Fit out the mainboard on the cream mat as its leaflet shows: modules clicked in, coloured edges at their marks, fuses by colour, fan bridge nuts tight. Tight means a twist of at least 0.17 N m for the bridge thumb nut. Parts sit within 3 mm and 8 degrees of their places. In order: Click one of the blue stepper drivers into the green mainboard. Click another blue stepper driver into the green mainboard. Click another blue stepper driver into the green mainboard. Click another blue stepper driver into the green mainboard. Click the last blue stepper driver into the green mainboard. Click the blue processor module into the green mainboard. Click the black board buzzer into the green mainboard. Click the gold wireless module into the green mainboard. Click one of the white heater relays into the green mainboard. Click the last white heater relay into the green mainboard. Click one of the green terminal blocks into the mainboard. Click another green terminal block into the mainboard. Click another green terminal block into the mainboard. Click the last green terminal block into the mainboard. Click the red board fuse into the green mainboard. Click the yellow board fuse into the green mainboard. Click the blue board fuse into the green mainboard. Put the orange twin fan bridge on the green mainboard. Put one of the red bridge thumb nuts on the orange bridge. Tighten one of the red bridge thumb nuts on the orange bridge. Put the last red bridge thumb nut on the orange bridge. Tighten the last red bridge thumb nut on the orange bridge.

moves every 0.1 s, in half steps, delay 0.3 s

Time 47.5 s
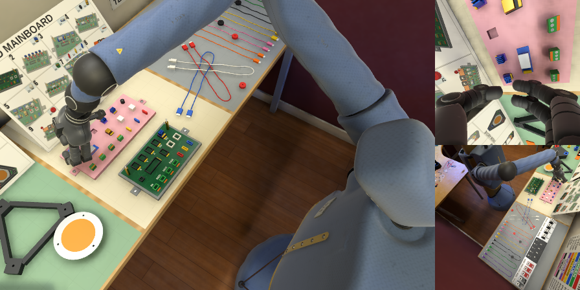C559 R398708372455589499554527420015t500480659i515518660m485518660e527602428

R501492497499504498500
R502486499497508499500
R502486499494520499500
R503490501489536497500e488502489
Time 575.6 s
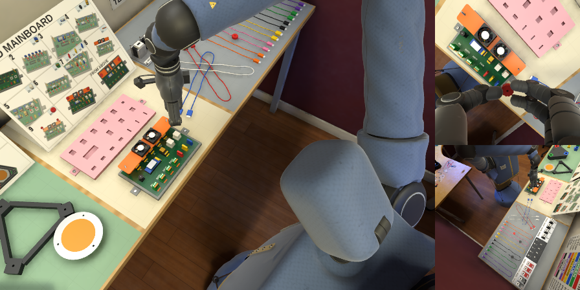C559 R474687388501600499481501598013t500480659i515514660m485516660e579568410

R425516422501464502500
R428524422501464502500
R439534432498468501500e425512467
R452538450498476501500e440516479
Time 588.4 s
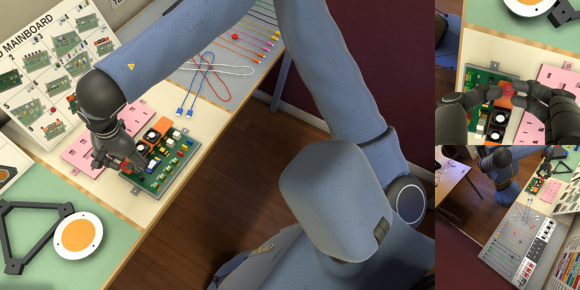C559 R442703356501600499408501539013t500481659i515516660m485517661e534592411

hold
hold
hold
R501498497500500500500
hold
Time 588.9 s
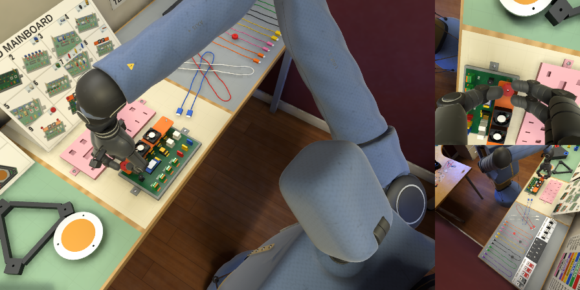C559 R442703356502600499409502541013t500481659i515516660m485517660e534591411

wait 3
Rm500487492
hold
hold
R502498499501478502500t500510495i500490494m500488492
R501498502501452502500t500504498i500495498m500494497
R501498502501428502500t500499500i500501500m500501500e509480487
R501498502500410500500t500498500i500502500m500502500
R501500502500398500500t500497500i500504500m500504500e509472480
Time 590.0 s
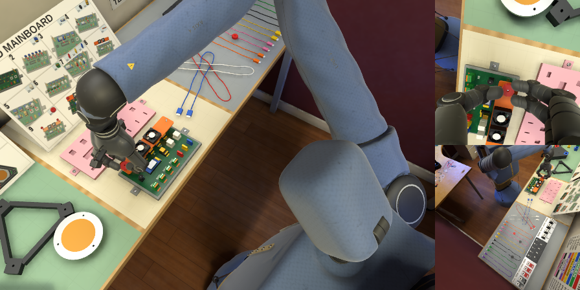C559 R442703356501600499407502536013t500481659i515516660m485517660e534591411

R500500500500396500500t500495500i500504500m500505500
R499498498500398500500t500497500e508470476
R500498500500398500500i500502500
R499496498500398500500e506472472
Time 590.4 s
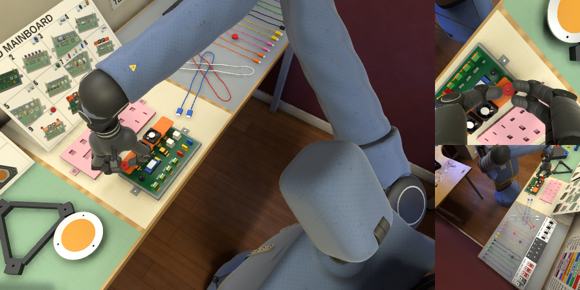C559 R442703357501600499403501475017t500479659i515518661m485518660e536586407

R499498498500398500500i500501499
R499498498500398500500t500501500e504470469
R499498498499398498500
R498498497499398498500e505472466
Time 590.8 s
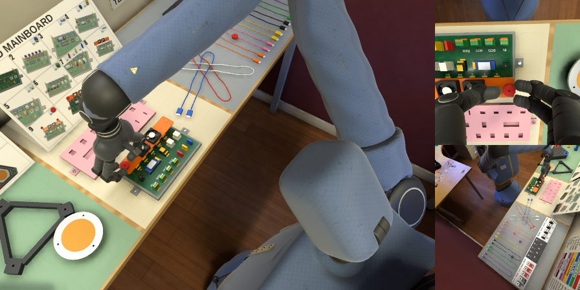C559 R442703357501600499447500415023t500476659i515521661m485522660e538579402

R498500497500398500500
R499498498500398500500e507472465
R499496498498400501500
R498498497498400501500e503474463
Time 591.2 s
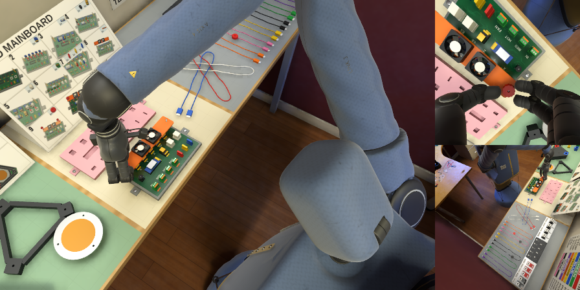C559 R442703357501600499519499402022t500477659i515522660m485522660e539573395

R498500497500396500500
R500498496500394500500
R501498497500394500500e502474458
R501498497500394500500
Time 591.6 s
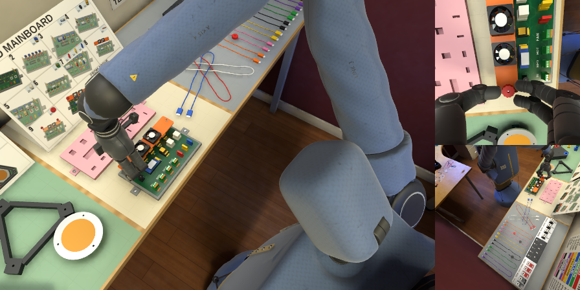C559 R442703357501600499581499441022t500477659i515522660m485522660e540567387

R501498494499394498500e501476452
R500498496497394499500
R501498497498394501500e501478452
R502500499498392501500
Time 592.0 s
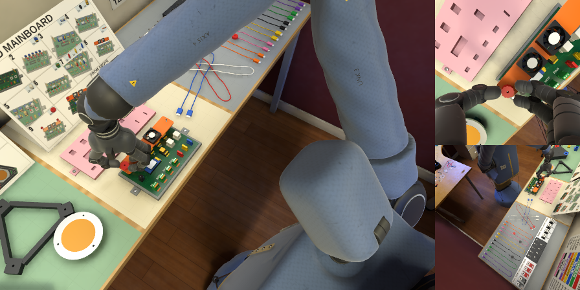C559 R442703356501600500599499515022t500477659i515522660m485522660e540561377

R501498497500392500500
R501498497500394500500e498484447
R501498497500394500500
R502498499498394501500e495486447
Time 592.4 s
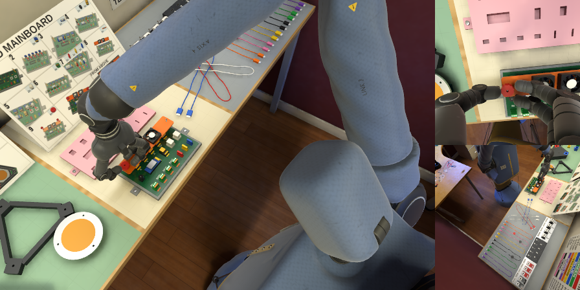C559 R442703356501600499559500581022t500477659i515522660m485522660e541556366

R502498499497396499500t500504500i500496500m500495500
R502498499499414498500t500505500i500495500e498498489
R502498499500440500500m500495500e501510532
R500498500500488500500t500498500i500495500m500494500e506518570
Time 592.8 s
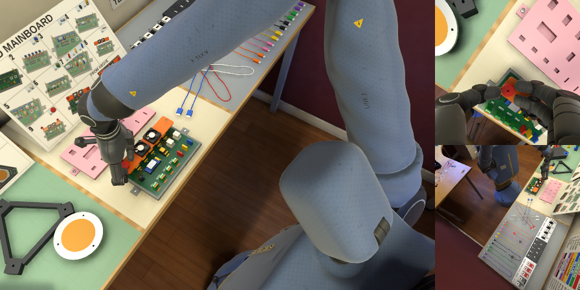C559 R442703356501600500484500599022t500477659i515522660m485522660e540552354

R500498500500536500500i500495500m500495500e503526588
R500500500500574500500t500499500i500499500m500499500
R501498497503596501500t500506497i500498498m500497497
R500498496503606501500t500511494i500495496m500494495
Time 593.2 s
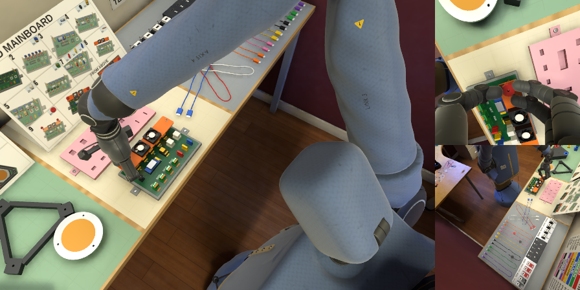C559 R442703356501600500445501584014t500480659i515518660m485516661e541553358

R498498497502608499500t500514492i500490494m500490494
R499498498500608500500t500512493
R499498498501608502500t500513494i500489494m500489494
R498498501503606501500e494528544
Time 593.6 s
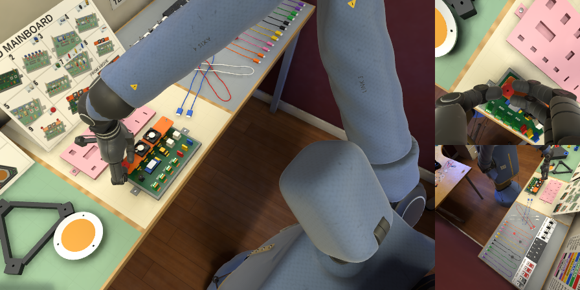C559 R442703356501600500506500600013t500480658i515517660m485515660e541558372

R498498501502604499500
R498498501500602500500i500488494
R499498503500602500500e492530540
R499498503502602499500
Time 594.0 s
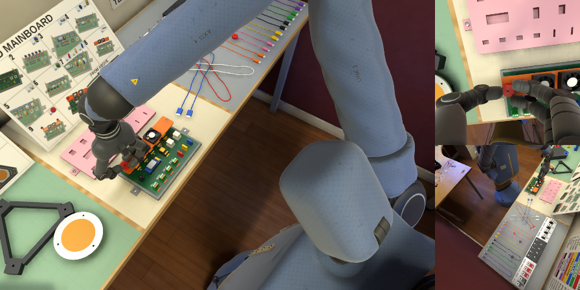C559 R442703356500600499575500566013t500480658i515517660m485515660e540564383

R499498503502602499500
R499498503500602500500e493532538
R502498503500602500500
R502498503502602499500
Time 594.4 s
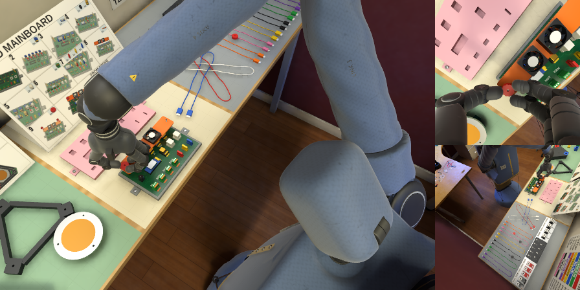C559 R442703356501600499600499497013t500481658i515517661m485515660e539570391

R502498503502604499500e492532533
R502498503501602502500
R504498502501598502500
R503498501500592500500e494528525
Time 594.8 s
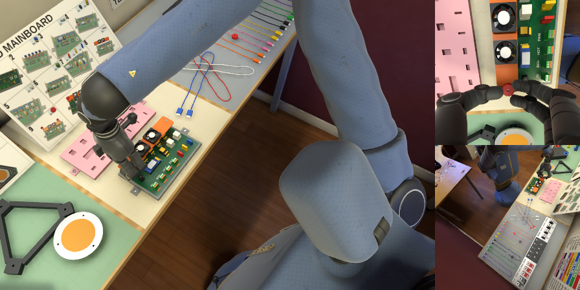C559 R441703356501600499571499430013t500481658i515517661m485515661e538577399

R503498501500590500500e497512511
R503498501500594500500
R503498501502598499500e494522518
R503498501500600500500i500487492m500487493
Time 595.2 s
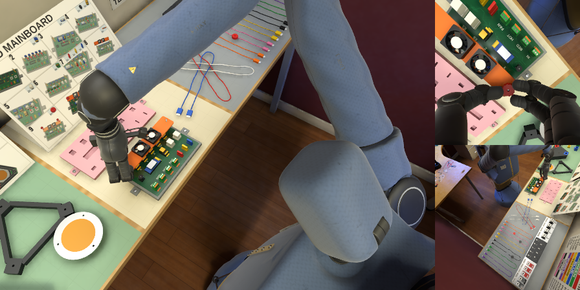C559 R442703356501600499507499400013t500481659i515517661m485516661e536583405

R502496499503602501500e492528521
R502496499501602502500
R502496499500600500500e491526520
R502496499500598500500
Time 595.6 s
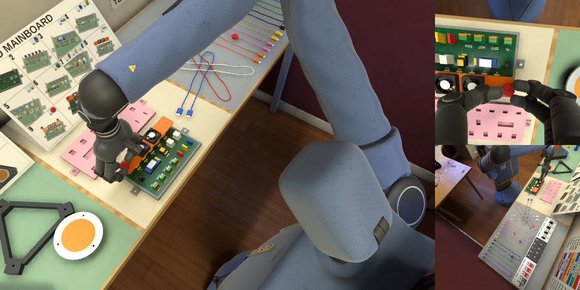C559 R442703356501600499440500420013t500482659i515518661m485516661e536587408

R501496497502596499500
R499496498500592500500e495520510
R499496498500580500500e506490494
R500496500501560502500e507482489
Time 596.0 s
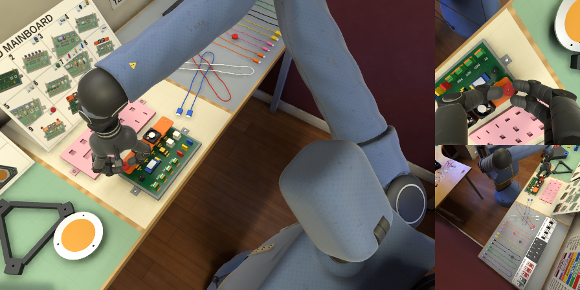C559 R442703356501600499402501481013t500482659i515518661m485516661e534593412

R500496500501532502500
R500496500500510500500
hold
hold
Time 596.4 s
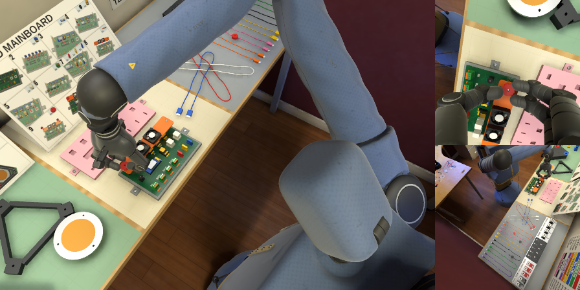C559 R442703356501600499407501538013t500481659i515517661m485516661e534593412

R501498497500500500500
hold
hold
hold
